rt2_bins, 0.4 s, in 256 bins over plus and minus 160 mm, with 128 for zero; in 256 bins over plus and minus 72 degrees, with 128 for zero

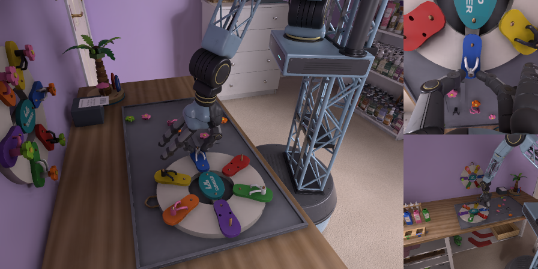R 465 480 63, 12 -8 -99, 93 35 8, 22, tips 0 -23 177, 30 116 165, 0 22 178, -30 113 167. Camera 417 1153 579, 5 -82 -57, -100 -6 1

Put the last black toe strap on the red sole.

0 128 126 129 128 128 128 209 128 128 128 128 132 125 128 127 128 128 133 124
